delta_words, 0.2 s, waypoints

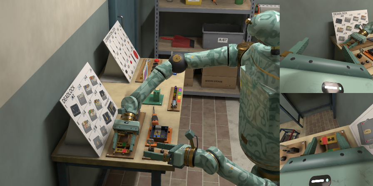R -79 941 1384, -17 58 -80, -98 -1 20, 63. L 45 787 1145, -91 7 41, 41 30 86, 110. Base. Camera 966, 0 44 90, 100 1 0

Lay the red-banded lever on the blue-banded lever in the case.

R right 0 tipaway 0 close 14 L right 0 B500500500
